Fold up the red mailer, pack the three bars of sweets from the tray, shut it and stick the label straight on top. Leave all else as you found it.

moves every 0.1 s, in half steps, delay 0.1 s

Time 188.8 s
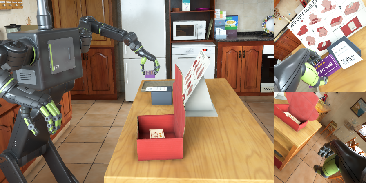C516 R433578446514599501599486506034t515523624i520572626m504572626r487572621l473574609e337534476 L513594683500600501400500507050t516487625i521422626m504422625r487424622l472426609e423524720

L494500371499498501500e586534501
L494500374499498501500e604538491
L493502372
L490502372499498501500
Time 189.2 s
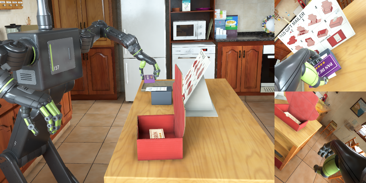C516 R433578446514599501599486506034t515523624i520572626m504572626r487572621l473574609e337534476 L511594655500600500400500505050t516487625i521422626m504422625r487424622l472426609e441531720

L493498372
L493500372500498500500e651558419
L491500374t499476495e644552393
L490500372500498500500
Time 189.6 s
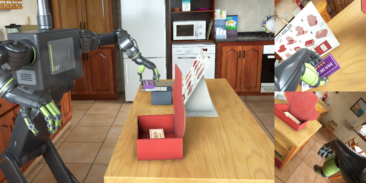C516 R434578446514599501599486506034t515523624i520572626m504572626r487572621l473574609e337534476 L509595627500600500400500503050t516487625i521422626m504422625r487424622l472426609e472543708

L489502374
L487500372500498500500
L489498374
L490498372e556492352
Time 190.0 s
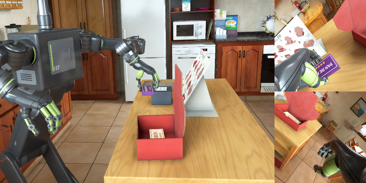C516 R434578445514599501599486506034t515523624i520572626m504572626r487572621l473574609e337534476 L507595599500600500400500502050t515487624i521422626m504422625r487423622l472426609e496553679

L493498372500500500500e543452356
L497498374500498500500e529434361
L503500377e511450369
L508498377e498476381
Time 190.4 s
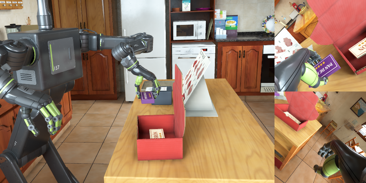C516 R434579445514599501599486506034t515523624i520572626m504572626r487572621l473574609e337534476 L506596571500600501400500500050t515487624i521422626m504422625r487423622l472426609e506547647

L514500377e487494384
L520502378e478500389
L524502379e468502387
L522504383e460506390
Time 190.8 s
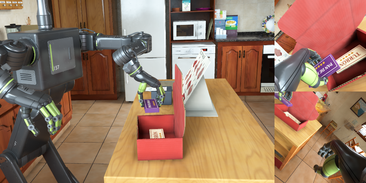C516 R434578445514599501599486506034t515523624i520572626m504572626r487572621l473574609e337534477 L510597543500600501400500500050t515487624i521422626m504422625r487423622l472426609e503543621

L519524400
L515544423
L510564458
L503570489
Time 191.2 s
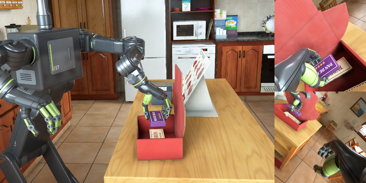C516 R434579445514599501599486506034t515523624i520572626m504572626r487572621l473574609e337534477 L514604522500600501400500500050t515487624i521422626m504422625r487423622l472426609e494546601

L501564504
L500550506e490544498
L498534504e490538498
L498520504e492528497
